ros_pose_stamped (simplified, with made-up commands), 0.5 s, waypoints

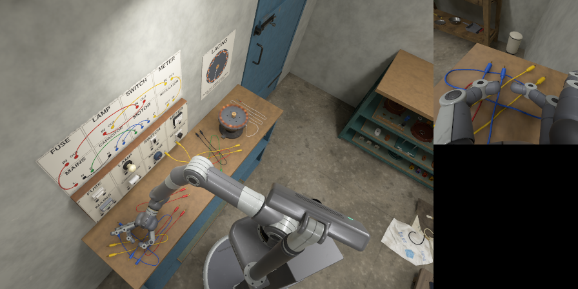R 310 587 865, -53 67 -52, 71 69 15, 17, tips 0 -21 158, 30 123 158, 0 19 160, -30 125 157. Base. Camera -116 444 2381, 46 -26 -85, -39 -92 7
pose: {position: {x: 0.3100, y: 0.5873, z: 0.8646}, orientation: {x: -0.304, y: -0.817, z: -0.251, w: 0.421}}
gripper: {position: 0.0174}
thumb: {thumb_x: 0.0000, thumb_y: -0.0215, thumb_z: 0.1578}
index: {index_x: 0.0303, index_y: 0.1233, index_z: 0.1583}
middle: {middle_x: 0.0000, middle_y: 0.0192, middle_z: 0.1602}
ring: {ring_x: -0.0303, ring_y: 0.1247, ring_z: 0.1571}
base: {forward: 0.0000, left: 0.0000, turn_left: 0.000}

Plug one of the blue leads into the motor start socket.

pose: {position: {x: 0.3100, y: 0.5873, z: 0.8626}, orientation: {x: -0.305, y: -0.818, z: -0.251, w: 0.419}}
thumb: {thumb_x: 0.0000, thumb_y: -0.0214, thumb_z: 0.1579}
index: {index_x: 0.0303, index_y: 0.1259, index_z: 0.1558}
middle: {middle_x: 0.0000, middle_y: 0.0193, middle_z: 0.1601}
ring: {ring_x: -0.0303, ring_y: 0.1239, ring_z: 0.1572}
base: {forward: 0.0001, left: 0.0000, turn_left: 0.000}
